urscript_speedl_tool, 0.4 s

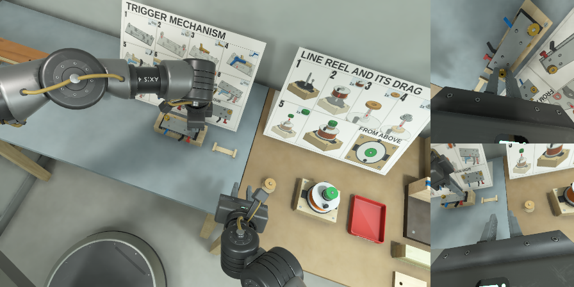R 133 697 187, 17 65 74, 97 0 -23, 24. L 10 773 405, 0 100 0, -2 0 100, 16. Base. Camera 843, 8 91 41, 100 -9 0

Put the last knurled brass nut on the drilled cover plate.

speedl(in_tool([0.000, 0.000, 0.000, 0.00, 0.00, 0.00]), a=5) # right
rq_move(200) # right
speedl(in_tool([0.000, 0.000, 0.006, 0.00, 0.00, 0.24]), a=5) # left
rq_move(255) # left
set_base([0.000, 0.000, 0.000])
